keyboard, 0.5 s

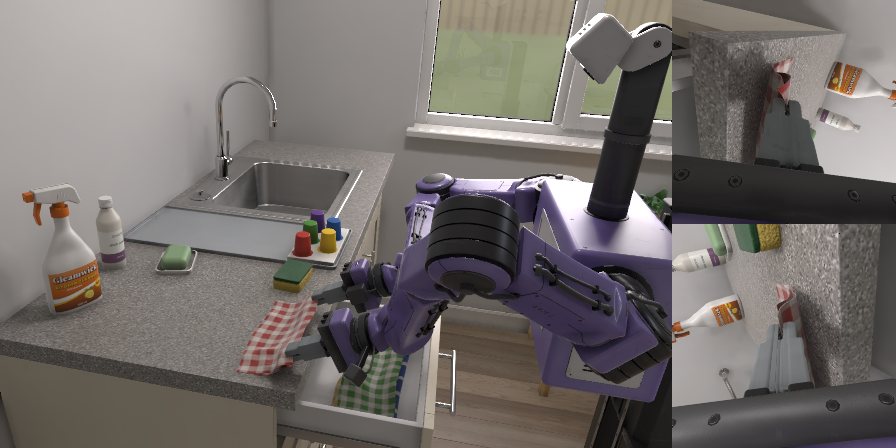R -10 599 962, -88 44 20, 43 90 -10, 2. L -49 599 777, -87 44 20, -43 -90 10, 2. Base. Camera 1555, 2 41 91, 100 -4 0

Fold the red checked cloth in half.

R> d23 f20 s5 i1 j5 z3 L> d22 f20 s6 i1 j5 x2
